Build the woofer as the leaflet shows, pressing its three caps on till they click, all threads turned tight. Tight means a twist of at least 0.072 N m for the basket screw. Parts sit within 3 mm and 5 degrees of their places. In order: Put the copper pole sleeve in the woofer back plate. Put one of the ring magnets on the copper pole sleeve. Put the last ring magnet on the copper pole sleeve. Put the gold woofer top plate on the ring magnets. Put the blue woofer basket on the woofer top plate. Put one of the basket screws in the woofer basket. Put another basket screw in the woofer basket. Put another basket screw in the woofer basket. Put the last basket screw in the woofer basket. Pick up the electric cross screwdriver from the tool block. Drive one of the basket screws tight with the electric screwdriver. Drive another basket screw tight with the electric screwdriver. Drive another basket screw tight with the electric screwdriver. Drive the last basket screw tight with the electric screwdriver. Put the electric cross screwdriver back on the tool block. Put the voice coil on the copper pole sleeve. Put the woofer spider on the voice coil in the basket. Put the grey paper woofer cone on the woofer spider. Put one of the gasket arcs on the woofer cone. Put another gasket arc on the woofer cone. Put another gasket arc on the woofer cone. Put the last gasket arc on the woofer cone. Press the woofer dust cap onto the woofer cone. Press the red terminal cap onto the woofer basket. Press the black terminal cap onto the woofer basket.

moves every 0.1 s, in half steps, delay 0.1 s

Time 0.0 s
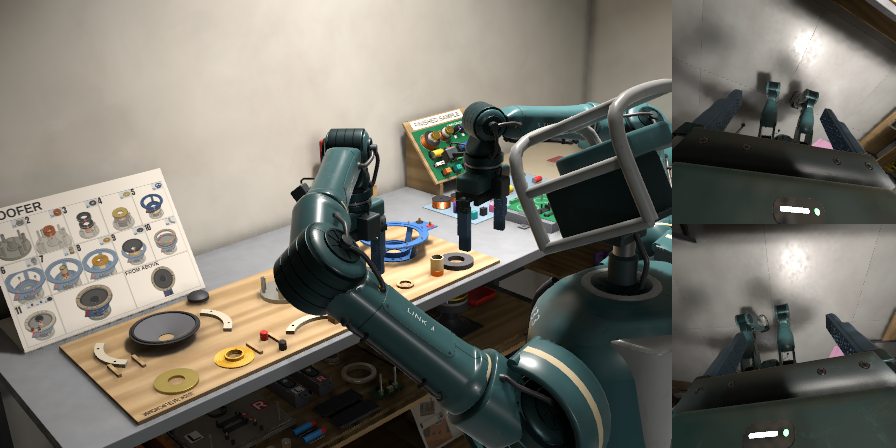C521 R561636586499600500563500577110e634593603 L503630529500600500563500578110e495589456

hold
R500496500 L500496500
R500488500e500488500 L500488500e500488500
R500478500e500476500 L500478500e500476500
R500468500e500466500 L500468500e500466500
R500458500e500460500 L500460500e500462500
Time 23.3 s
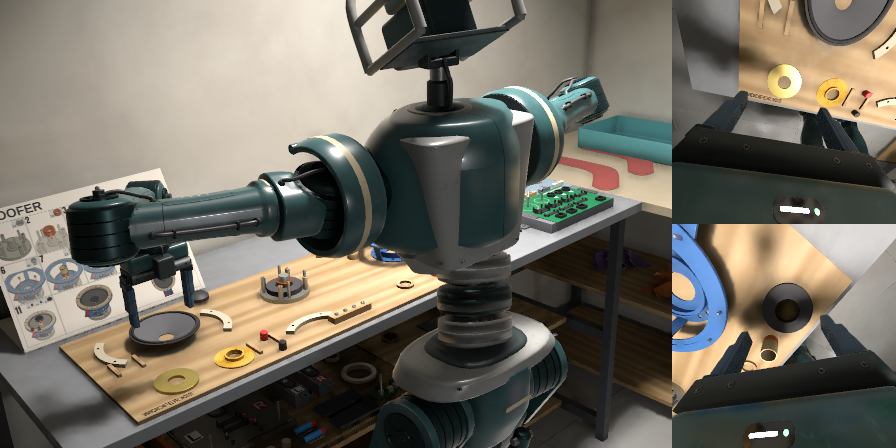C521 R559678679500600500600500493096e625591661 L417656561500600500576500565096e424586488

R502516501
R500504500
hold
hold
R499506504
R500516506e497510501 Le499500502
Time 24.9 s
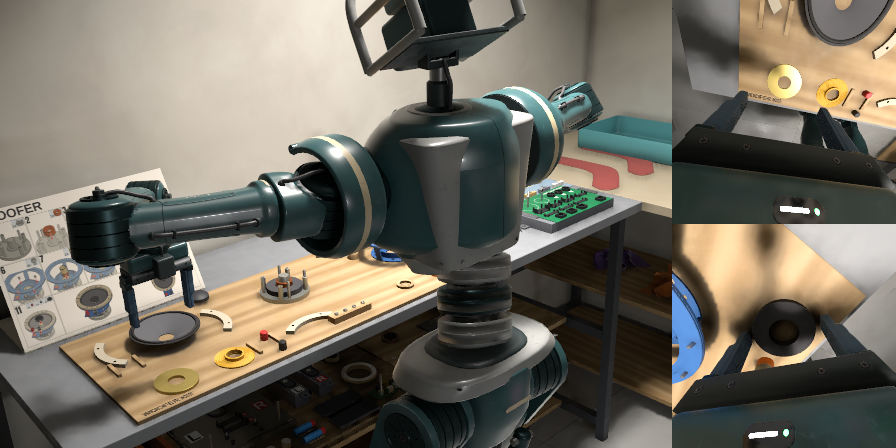C521 R560689680499600500600501492092e623594663 L417656561500600500576500565096e424586488

R500500500500500500460
R500500500500500500490
R500502500500500500490
R500500500500500500490
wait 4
R500488500
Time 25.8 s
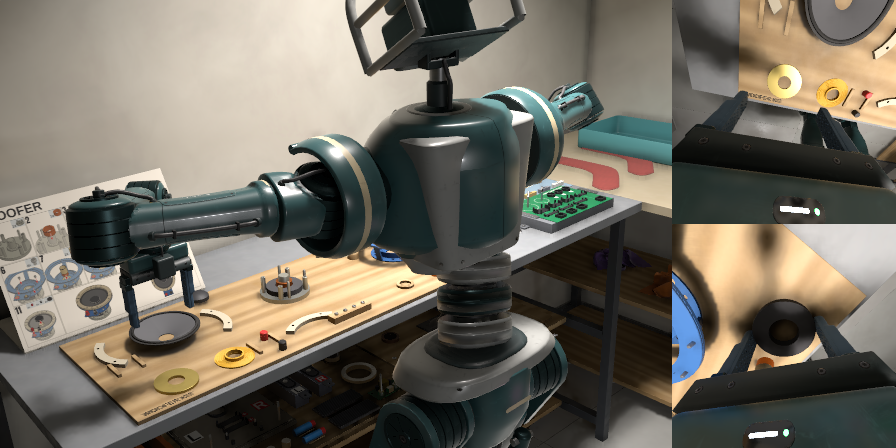C521 R560689680499600500600501492081e623594663 L417656561500600500576500565096e424586488

R498470499
R490442498500498500500
R477420493500494500500
R448414486500488500500
R421420477500480500500
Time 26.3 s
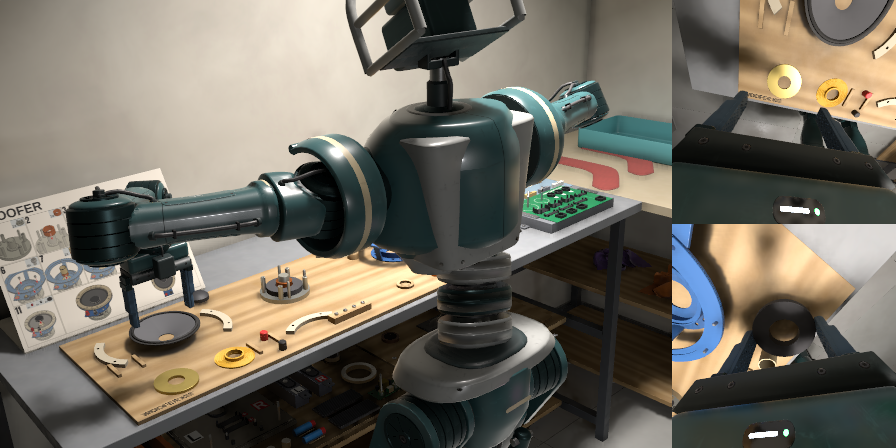C521 R558678680499600500600501494081e625592661 L417656561500600500576500565096e424586488

R402438471500474500500
R390456469500472500500e405476548
R387472465500472500500e392476545
R385480465500472500500e388482537
R383488464499472502500e379490527
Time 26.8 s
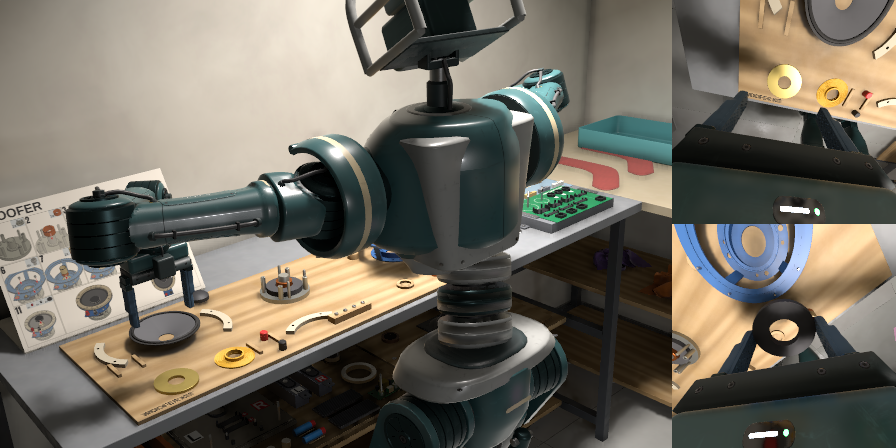C521 R531663672499600500598501518081e604587671 L417656561500600500576500565096e424586488

R383496464499472502500e381492517
R382502466499472502500
R380506465499472502500
R385512465502472501500
R383516464502472501500
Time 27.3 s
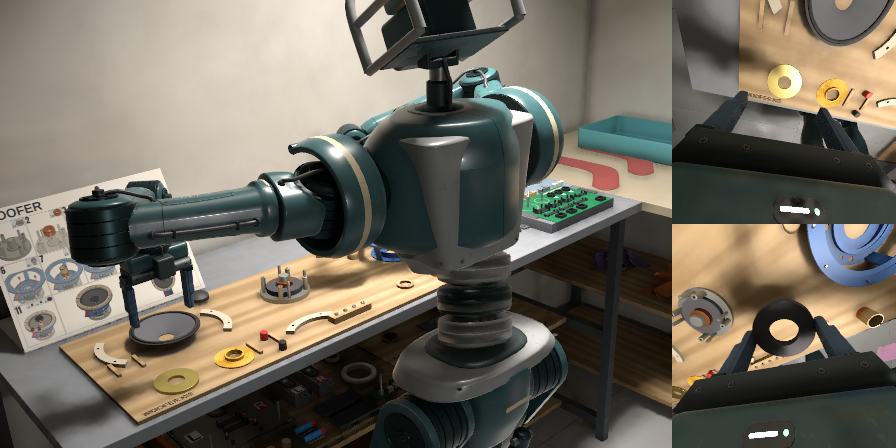C521 R499662661499600499590501543081e571586675 L417656561500600500576500565096e424586488

R385522465499474502500
R388526468499476502500
R399532472501482503500
R417534475501488503500
R448532486
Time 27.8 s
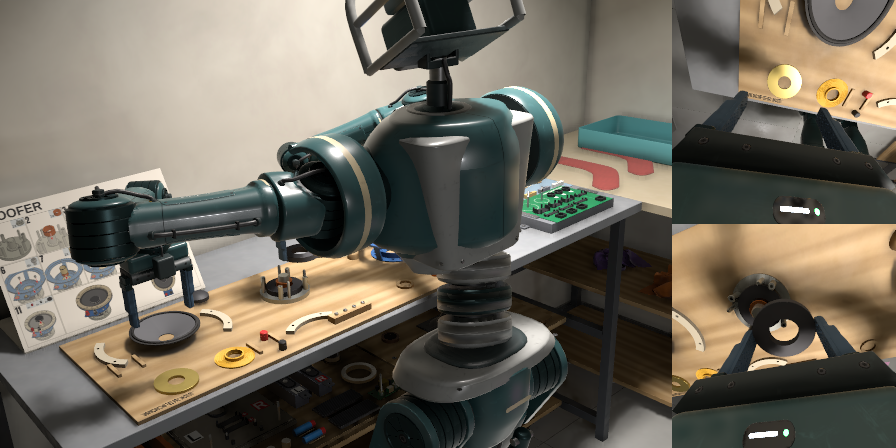C521 R468669651499600499578501563081e540593665 L417656561500600500576500565096e424586488

R474526496502498501500
R490514503
hold
hold
hold
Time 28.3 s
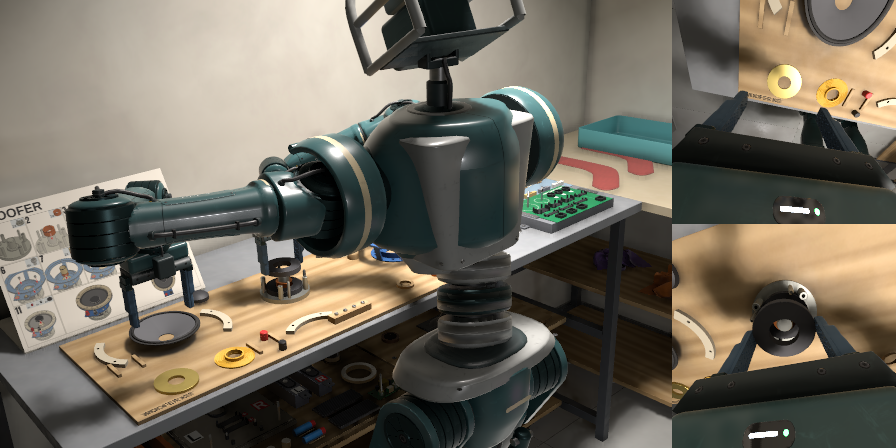C521 R460674649499600499576501565081e533598660 L417656561500600500576500565096e424586488

hold
R500508500
R500516500
R500520500
R500518500
R501520498
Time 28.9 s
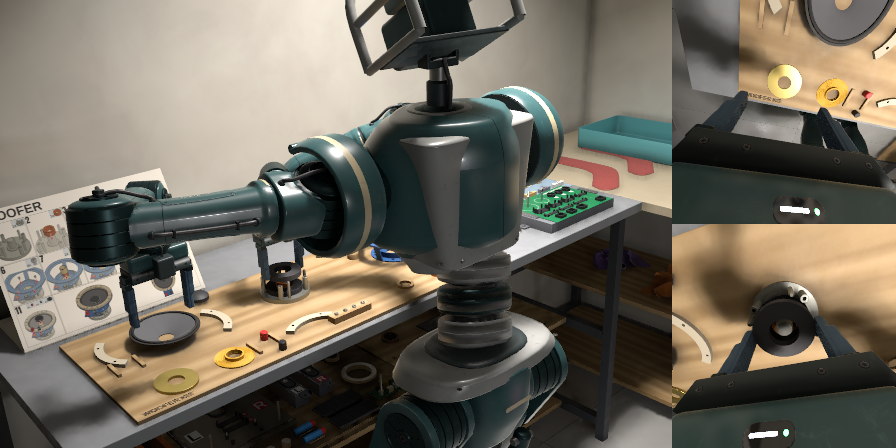C521 R460678649499600499576501565081e532600659 L417656561500600500576500565096e424586488

R500522500
R500520500
R502516501
R500508500
R499502502
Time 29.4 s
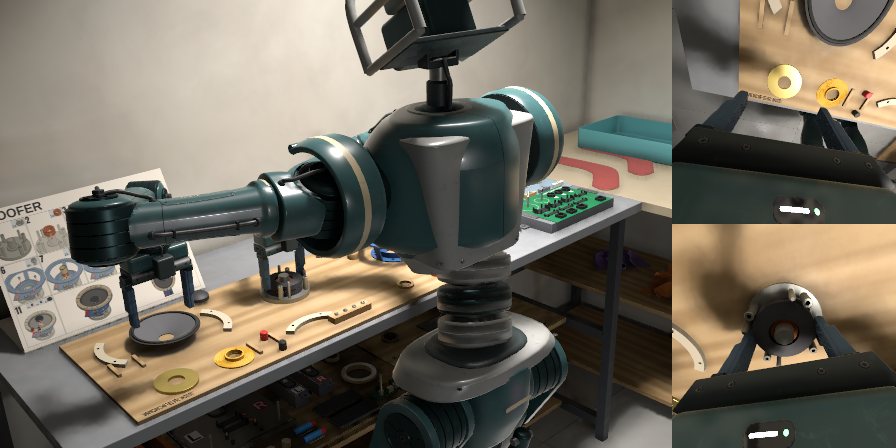C521 R460683649499600499576501565081e532603658 L417656561500600500576500565096e424586488

hold
hold
R500500500501500498510
R500500500501500498508
hold
hold
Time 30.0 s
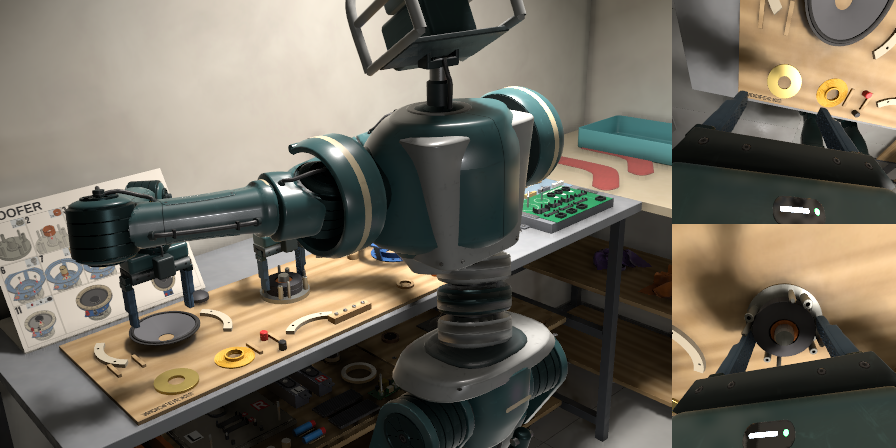C521 R460683649500600500576501565089e531603658 L417656561500600500576500565096e424586488

R500498500
R500486500
R500472500
R506456502e506470511
R513448510500502500500e517462517
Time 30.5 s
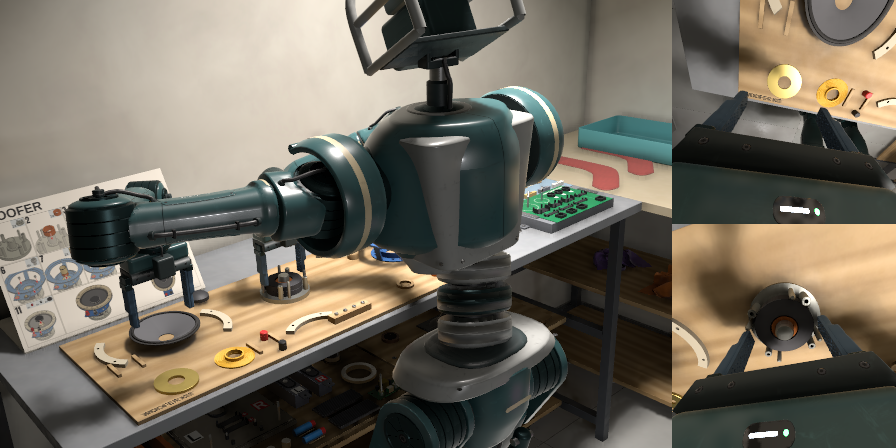C521 R460679649499600500576501565089e532601659 L417656561500600500576500565096e424586488

R535446531500510500500
R559454552500520500500
R578460568500534500500
R587466574498544499500
R594470578498548499500
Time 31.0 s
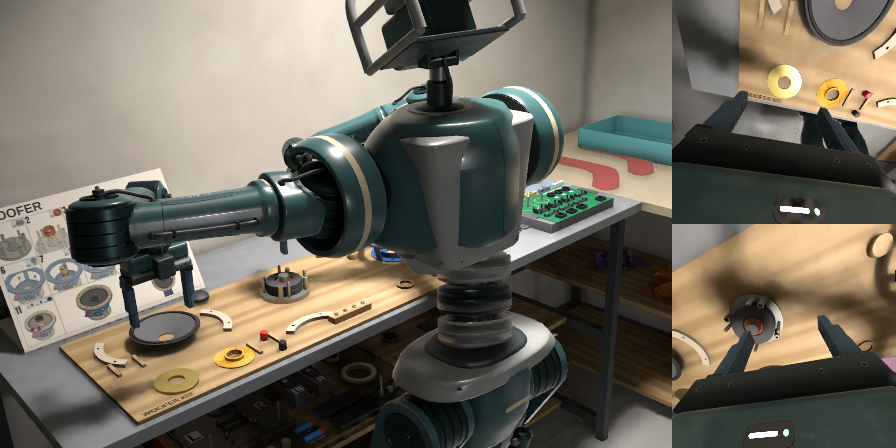C521 R475666662499600500587501549089e545592668 L417656561500600500576500565096e424586488

R593474580500548500500 L500502500
R592476582501548498500 L500512500
R592478582499546497500e585482513 L501526498
R593480580498546499500e583484507 L501552496
R593480580500546500500 L502574494
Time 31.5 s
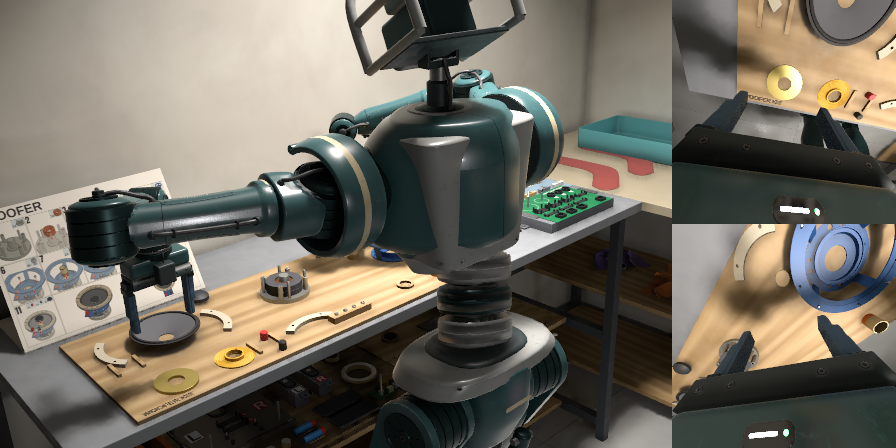C521 R500659684499600500600501505089e571587675 L417660561500600500576500565096e423586488

R585486573501538498500 L502584494
R574488564501528498500 L502580494
R550492546500514500500 L501560496
R530494527500504500500e515500500 L501536498e500526500
R513498512e504498500 L501516498
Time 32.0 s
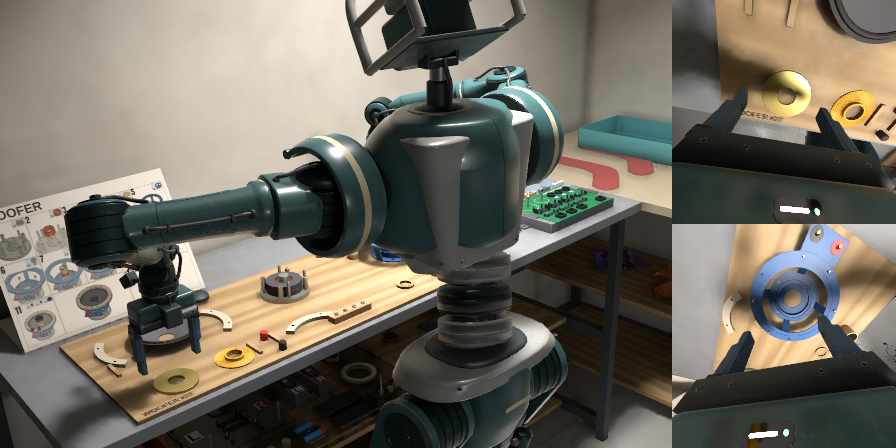C521 R519656701499600500598501479089e589586675 L418679559500600500576500565096e421589493

Re500498500
hold
hold
R500500500 L501508503
L506516502
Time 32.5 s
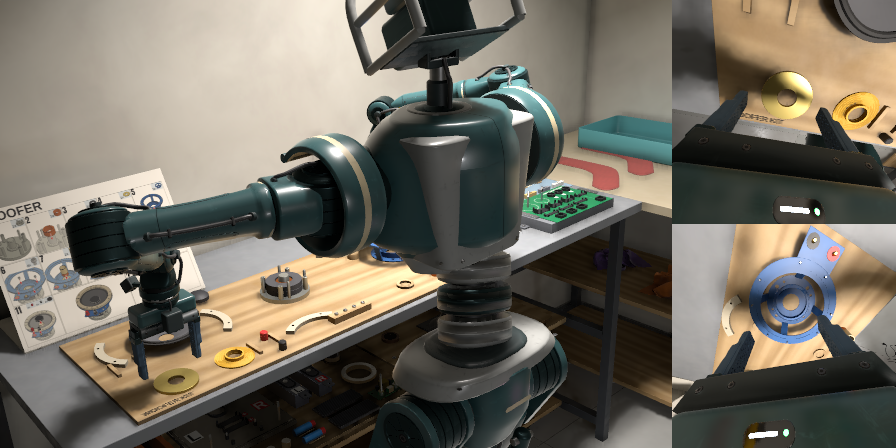C521 R520656702500600500598500479089e589585675 L418681559500600500576500565096e421592493

L507528503499500502500
L506536502
L504530501
L503520499
hold
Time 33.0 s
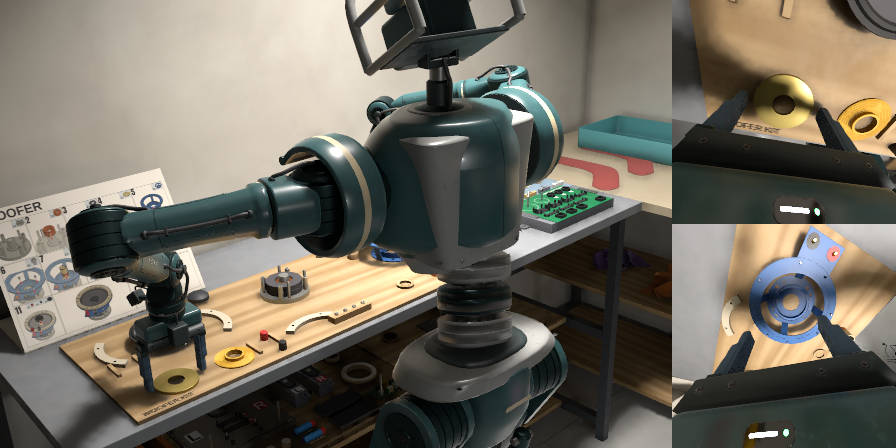C521 R520656702500600500598500479089e589585675 L419688560499600499576501565096e420594496

hold
L500500500500500500460
L500502500500500500460
L500502500500500500460
L500500500500500500460
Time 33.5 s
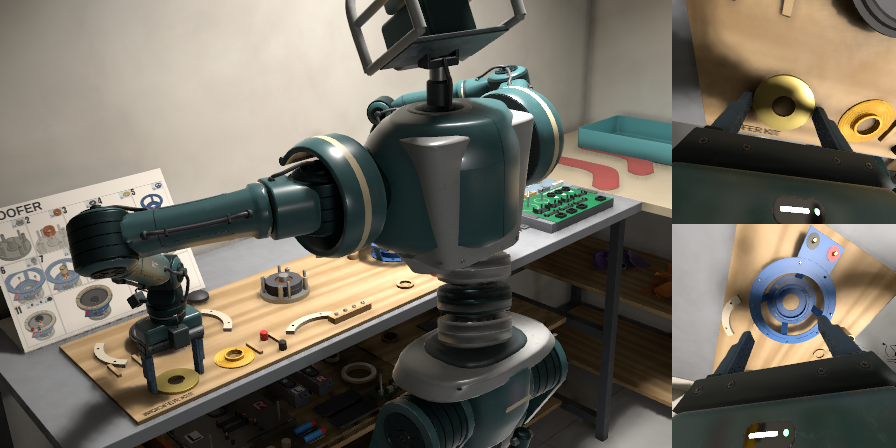C521 R520656702500600500598500479089e589585675 L419689559499600499576501565080e420594497

L500500500500500500460
L500500500500500500490
L500500500500500500490
L500500500500500500490
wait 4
L500486500
L500472504
L509462521
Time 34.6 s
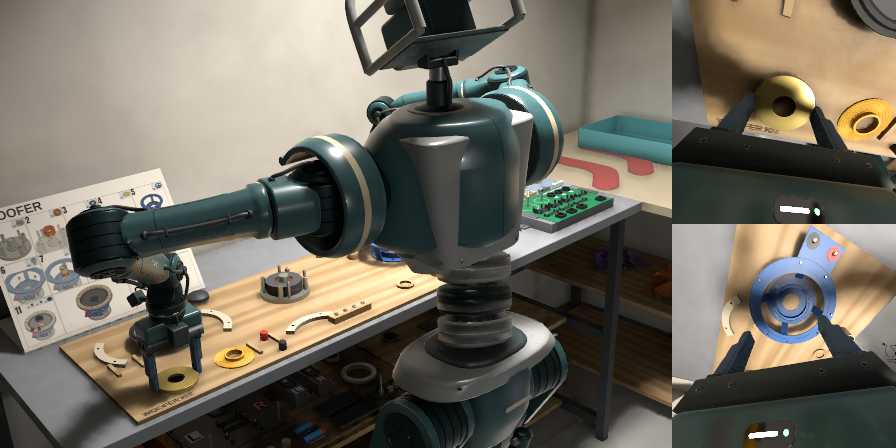C521 R520656702500600500598500479089e589585675 L419687559499600499576501565076e420594496

L520456542
L535458570
L546462594
L552468607
L554470612501500498500e488486620
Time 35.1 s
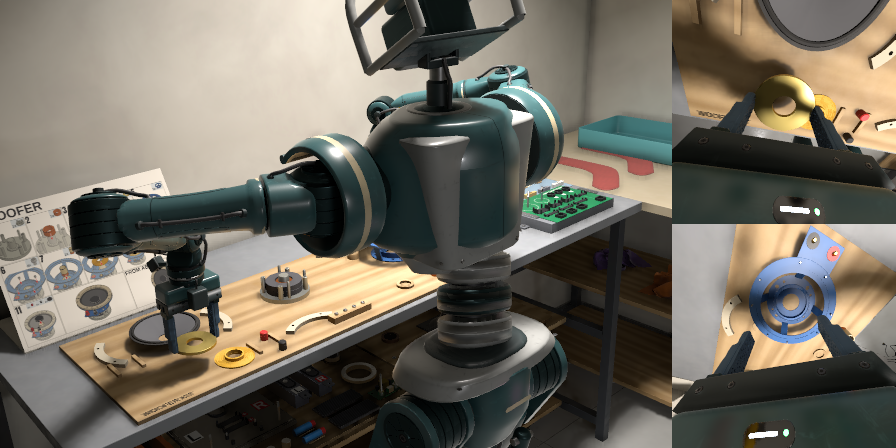C521 R520656702500600500598500479089e589585675 L427677577499600499576502565076e417591507

L555476610
L555478610503500499500
L555482610
L556486613
L556488613
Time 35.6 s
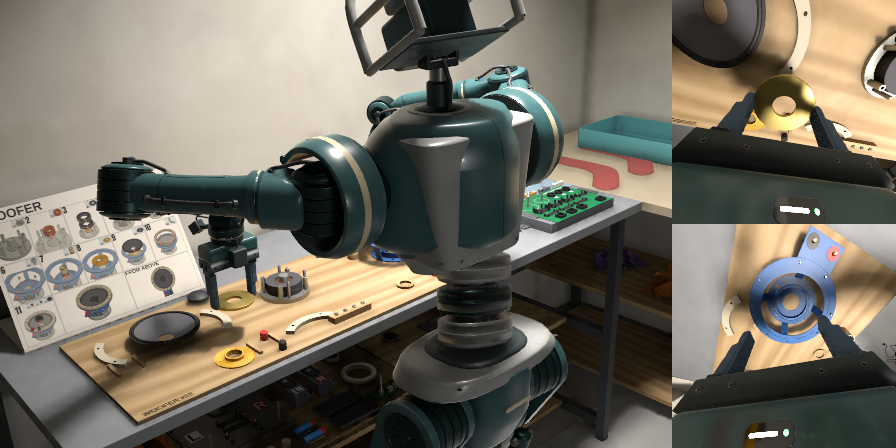C521 R520656702500600500598500479089e589586675 L442671608499600499576501565076e417590539

L554490612503500499500e542506605
L556494613e553506603
L555500610
L549508599
L539514585
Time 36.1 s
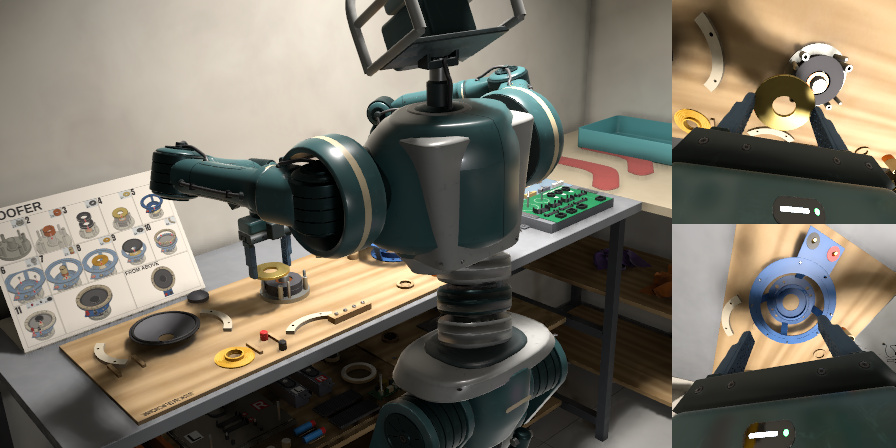C521 R520656702500600500598500479089e589586675 L456670638500600500576500565076e430592569

L524518557
L512520529
L501512509
hold
hold
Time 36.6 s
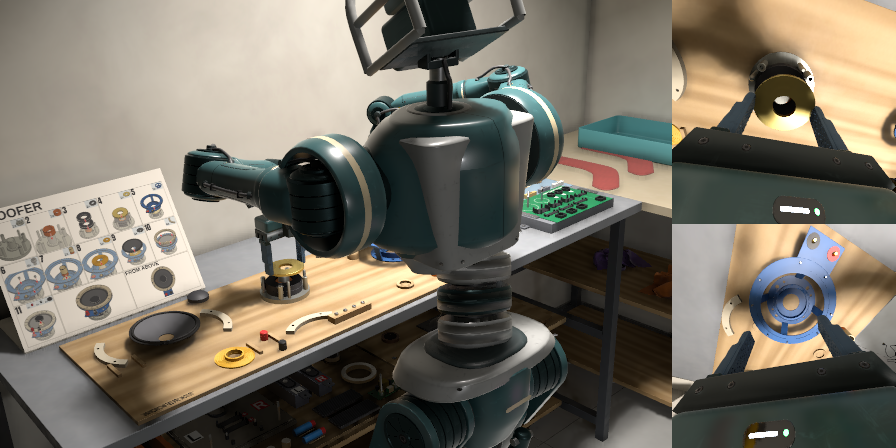C521 R520656702500600500598500479089e589586675 L461674649500600501576500565076e441597581

hold
L496508500
L493518501497500501500
L494524500
L496520500
L498518499
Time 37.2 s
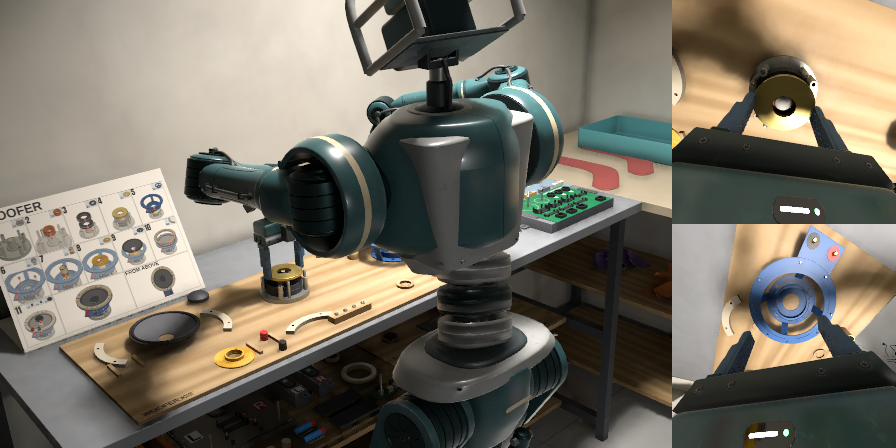C521 R520656702500600500598500479089e589586675 L460678649499600499576501565076e441599581

L500514500
hold
L500502500
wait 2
L500502500500500500513
hold
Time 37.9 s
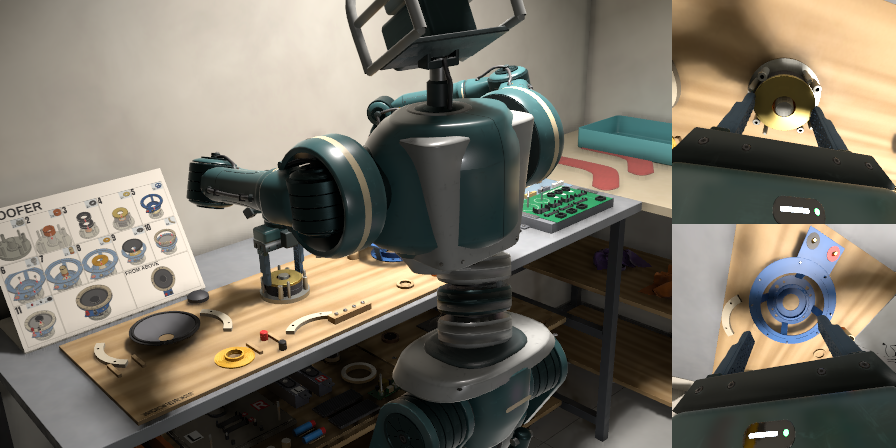C521 R520656702500600500598500479089e589586675 L460681649499600499576501565076e442601582

hold
hold
L500494500
L500480500
L495466496500500500488
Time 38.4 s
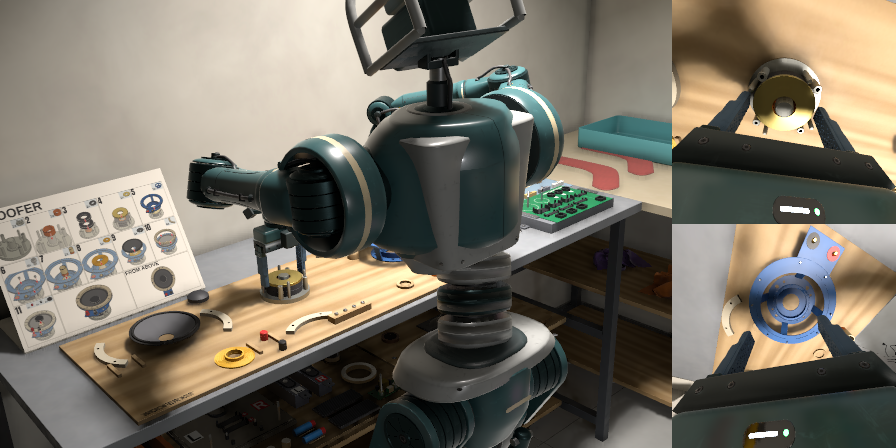C521 R520656702500600500598500479089e589586675 L460680649499600499576501565089e442601581

L488456487
L470454468
L446454446
L430460427
L423466418500500500500
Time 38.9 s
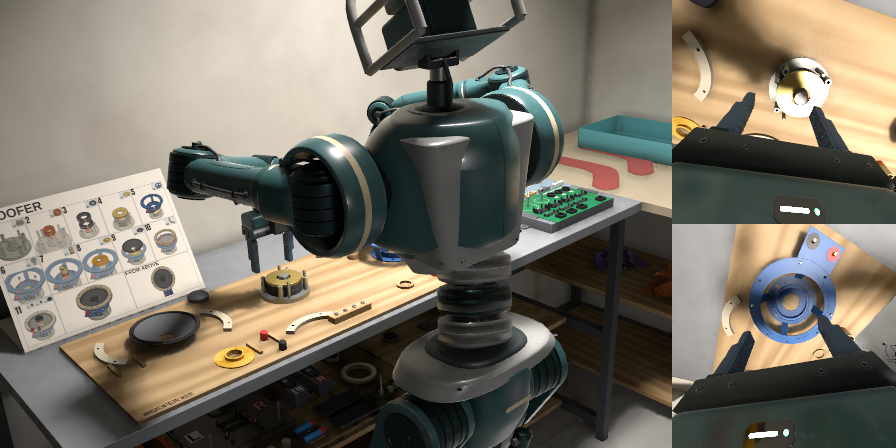C521 R520656702500600500598500479089e589586675 L453669642499600500576501565077e433594574

L419472416e446470409
L416476415
L416478413
L417480411
R503506499 L415480410500500500500
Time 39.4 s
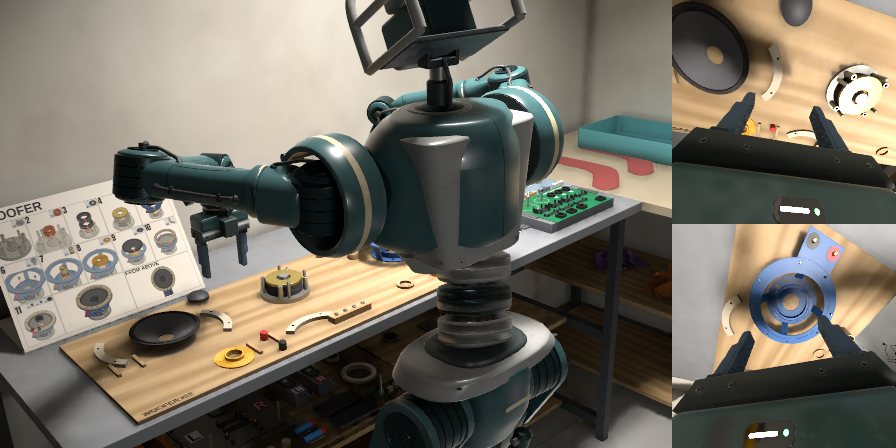C521 R520656702500600500598500479089e589585675 L432661619499600500576501565077e419587548

R505516498 L416482413
R509534493 L419484416
R513554490 L430486427e497494426
R513558488 L445490444e501494444
R510544491 L464494462e501496464
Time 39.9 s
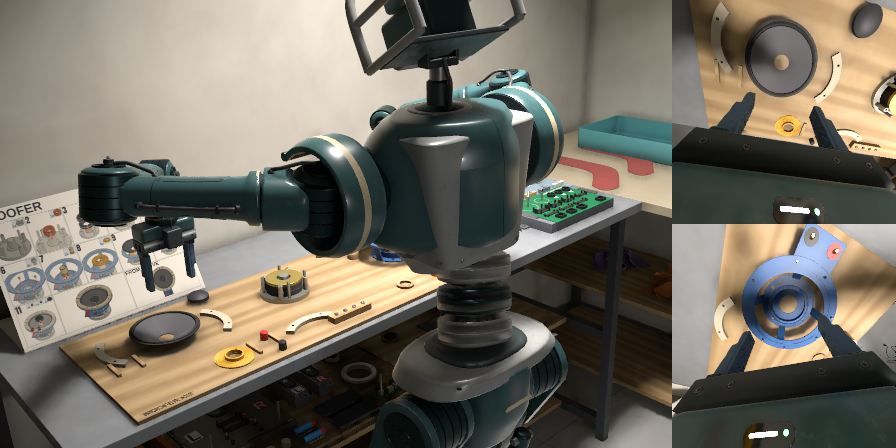C521 R522663701500600500598500479089e591588675 L410657595500600501576500565077e415585523

R506524496 L480496481
hold
hold
L500500500
hold
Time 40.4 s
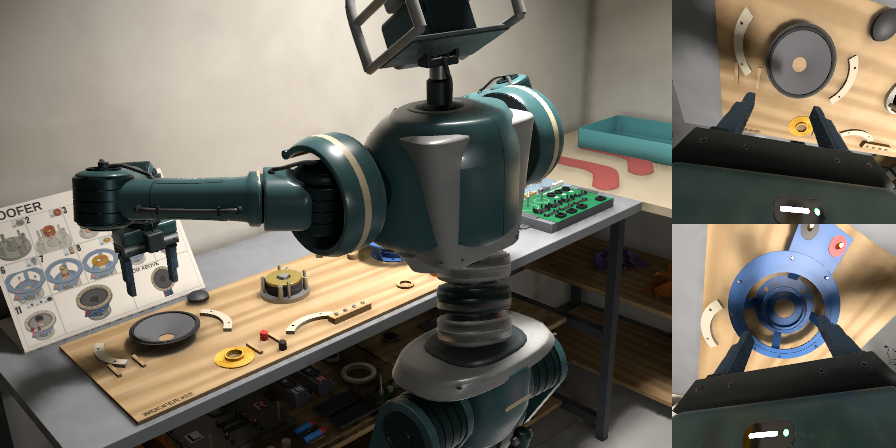C521 R523669699500600500598500479089e591590675 L405656590500600500576500565077e415585518

R500504500
R503516503
R503526503
R501532503499500502500
R499532502
R500532500
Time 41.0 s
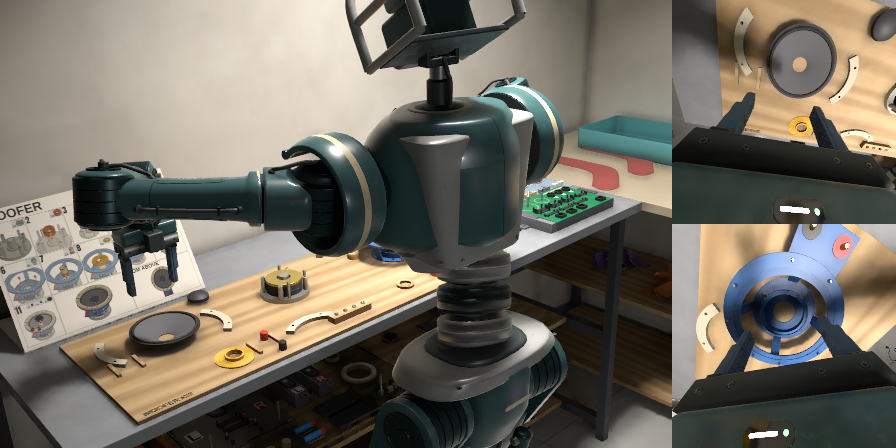C521 R524674700499600500598501479089e591592675 L405656590500600500576500565077e415585518

R500532500
R500532500
R500532500
R500532500
R500528500
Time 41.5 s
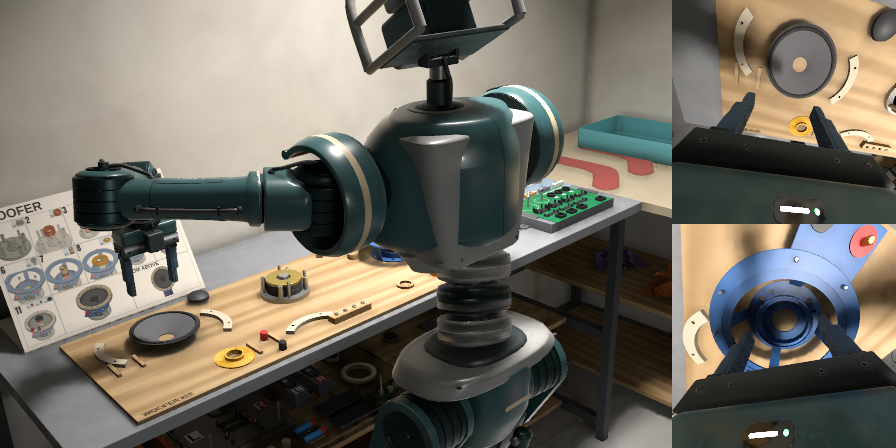C521 R524683700499600499598501479089e588596675 L405656590500600500576500565077e415585518

R500522500
R500516500
hold
hold
R500500500500500500460
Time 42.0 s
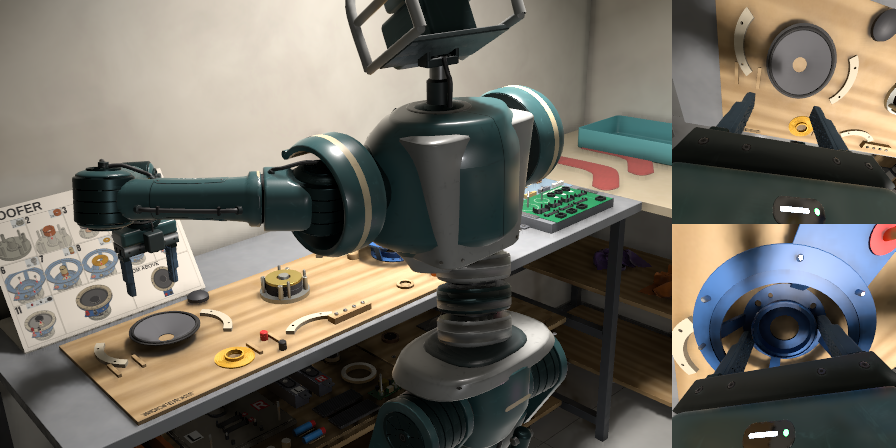C521 R524688700499600500598501479089e587599675 L405656590500600500576500565077e415585518

R500500500500500500460
R500500500500500500460
R500500500500500500460
R500500500500500500490
R500500500500500500490
R500500500500500500490
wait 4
R500488500
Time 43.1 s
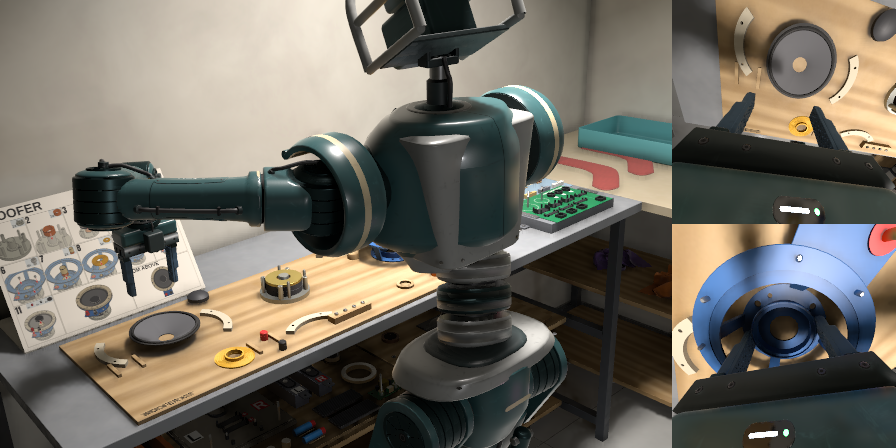C521 R524688700499600500598501479082e587599675 L405656590500600500576500565077e415585518

R498472499
R485458490500504500500
R467450474500512500500
R441452453500534500500e468472504
R422456436500554500500
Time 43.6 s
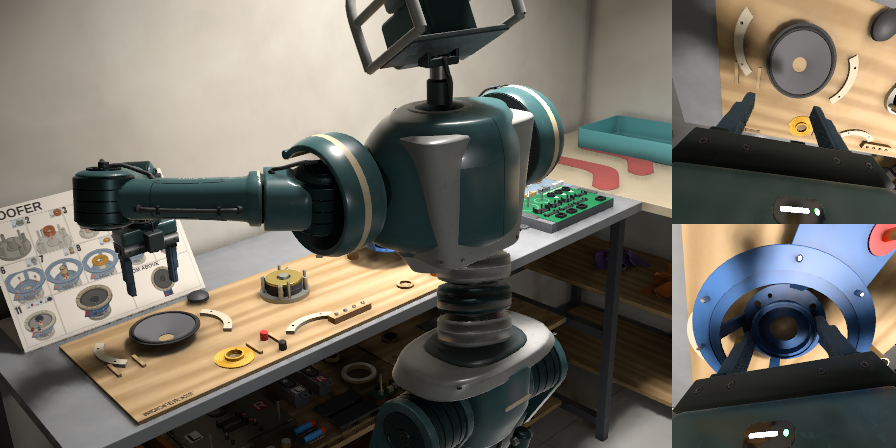C521 R519679696499600500596501471082e587596675 L405656590500600500576500565077e415585518

R413464431501566498500
R412470430501572498500
R409476427500574500500
R409480427500572500500
R409482427500574500500
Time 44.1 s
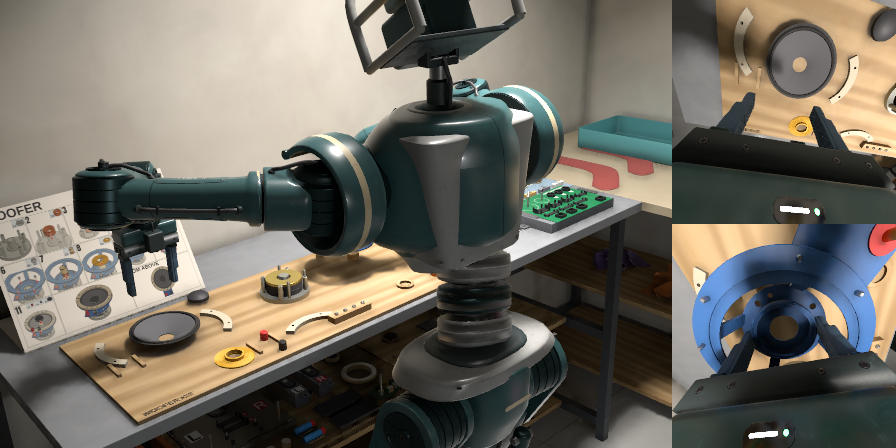C521 R495671676499600500559500419082e569591675 L405656590500600500576500565077e415585518

R409486427500574500500e410494477
R409490427500574500500e408496467
R410496429502570501500
R415504433502558501500
R427512441499542502500
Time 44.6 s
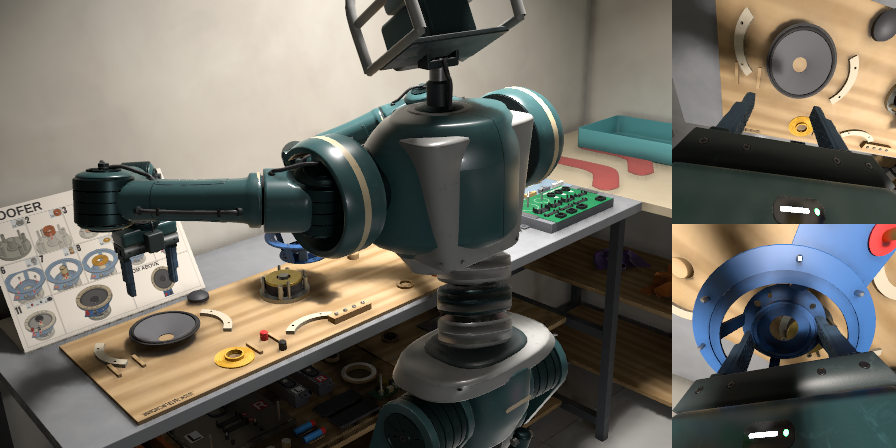C521 R470669656500600500496500400082e544591667 L405656590500600500576500565077e415585518

R451518461499524502500
R475520481
R491512494
R498504499500500500500
R500498500
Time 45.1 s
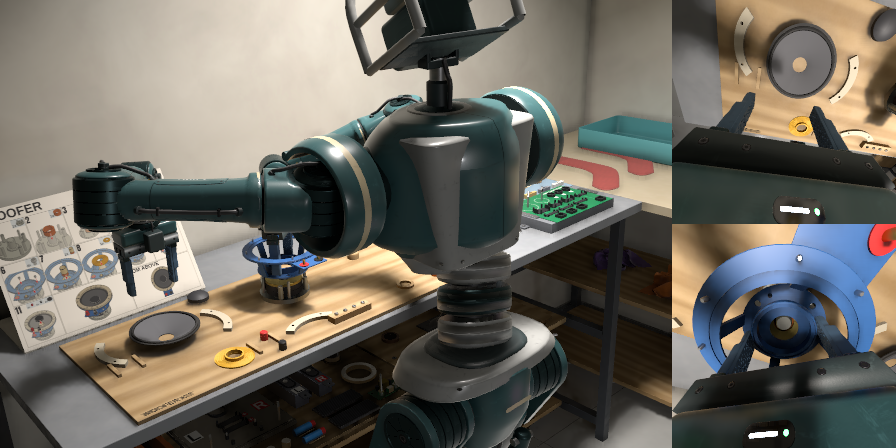C521 R461673649499600499481499402082e533595660 L405656590500600500576500565077e415585518

hold
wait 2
R500506500
R500516500502502501500
R500520500
R500516500
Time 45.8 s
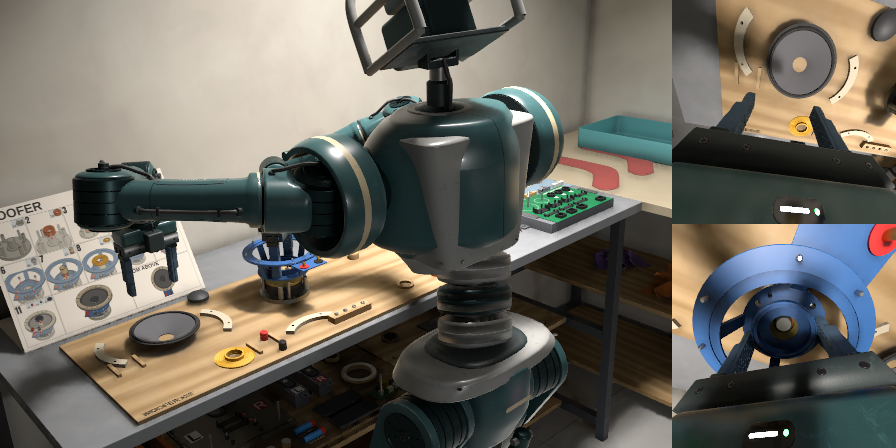C521 R461675649499600500480500402082e532596660 L405656590500600500576500565077e415585518

R500514500
R500512500
R500506500
hold
hold
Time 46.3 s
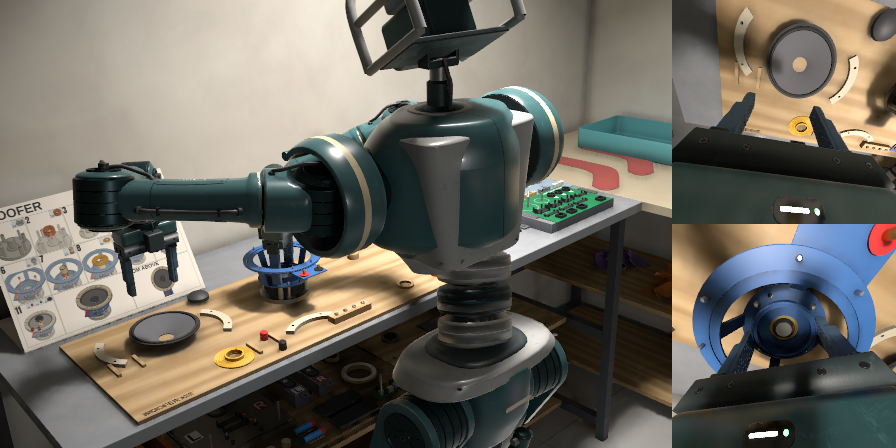C521 R461678648499600500480500402082e532598659 L405656590500600500576500565077e415585518

R502502501500500500510
R500502500500500500506
hold
hold
R500494500
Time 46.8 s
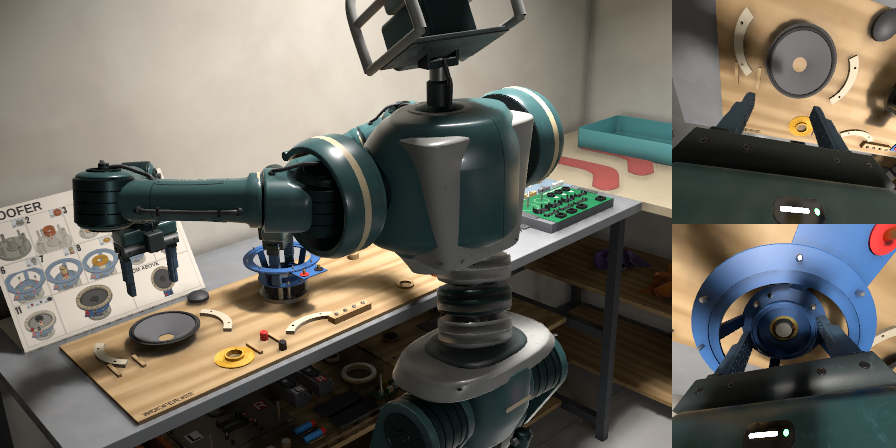C521 R461679648499600500480500402088e532598659 L405656590500600500576500565077e415585518

R500480500
R500458500
R500434500
R506426502501498498488 L506498500500500500460
R512436507 L516494504500500500460
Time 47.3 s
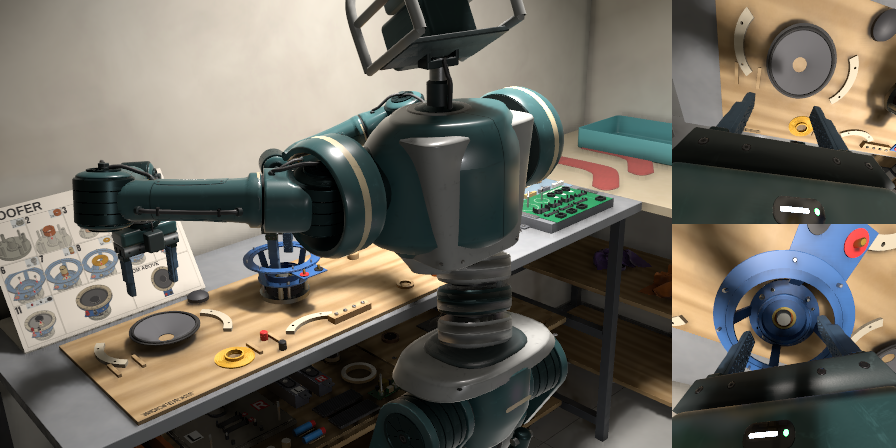C521 R461668649499600500480500402088e533594660 L405656590500600500576500565076e415585518

R529454520500486500500 L534494512502500501460
R552468536498464499500 L559498519502500501460
R568476546498446499500 L582502526502500501460
R571484548500434500500 L600508531503502503500e499492530
R569490547501428498500 L608512532507502505500e501490541
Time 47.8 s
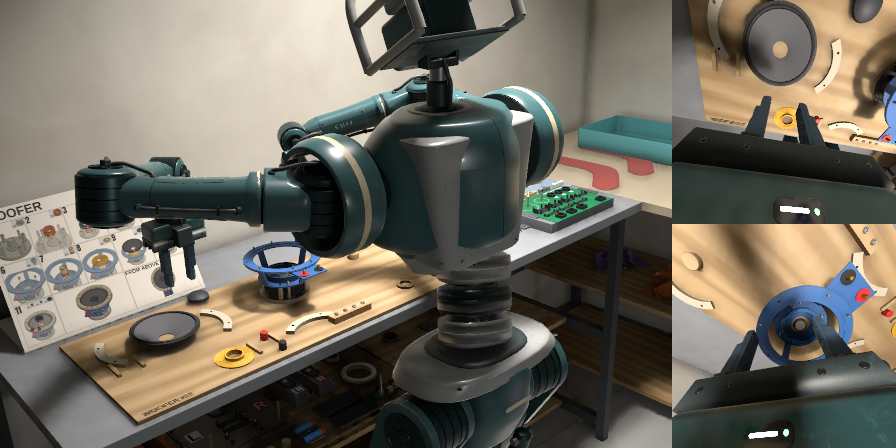C521 R473657657499600500511500401076e545586667 L420655595498600502576500565031e415585521

R568494545499428497500 L609514535507500505500
R570496545499426497500e572492520 L610518533507500505500
R569496547498426499500e569494517 L611520534507500503500
R568498546498426499500e570498513 L607520534507500503500
R568500546500426500500 L607522534507500505500
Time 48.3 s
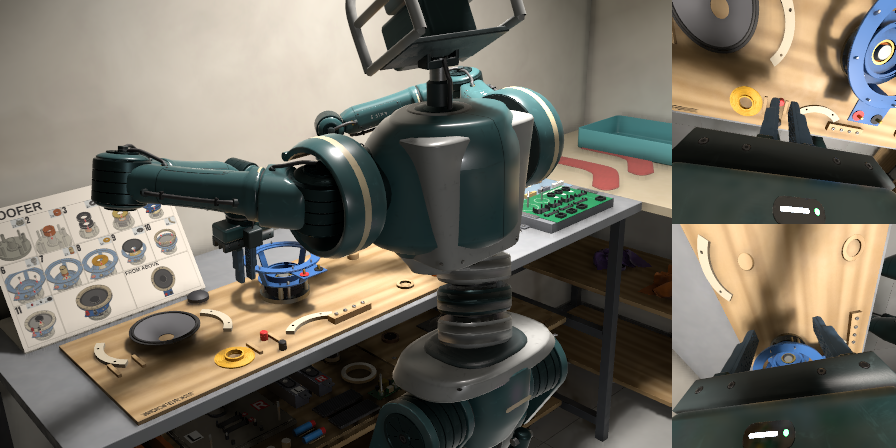C521 R492655670499600500572500431076e564585674 L450660605493599508576500565014e416584537

R568500546500426500500 L608528532505500504500
R568500546501426498500 L606530532506502502500
R569500547501426498500 L603534533507502503500
R570502545498426499500 L601538532507500505500
R570502545498434499500 L592544528505500504500
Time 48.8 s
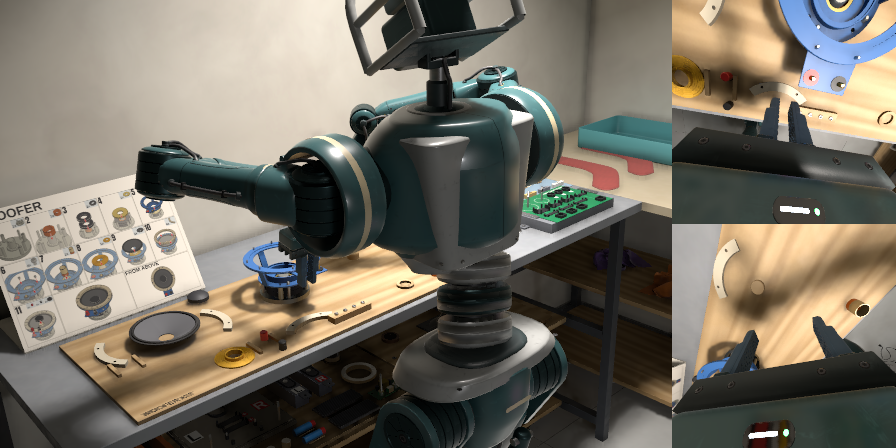C521 R511655684499600500600501494076e583586675 L479668614489598514577500564014e426590563

R569502547501444498500 L575548523504500501500
R559502541501460498500e544498492 L550544516
R542502530500480500500 L525536508
R524500516500494500500 L508522501
L503510499
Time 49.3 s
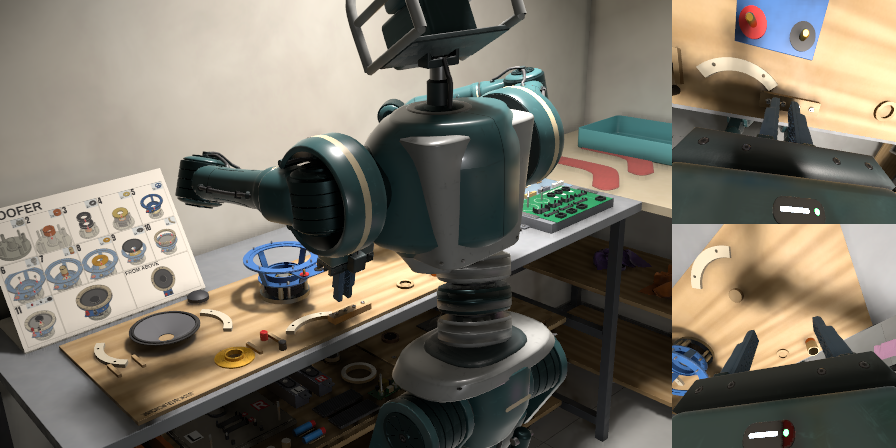C521 R526656694500600500595500531076e597586673 L493679619487598515577500564014e438599578

L500502500502500501500
hold
hold
L499510502
L499520504
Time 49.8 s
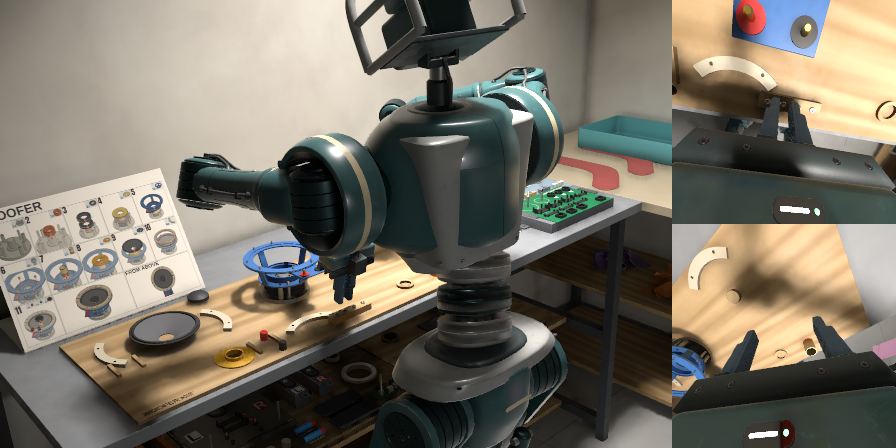C521 R527656694500600500595500531076e598587673 L493680619486598516577500564014e439600578

L499524502
L498522499
L500514500
hold
hold
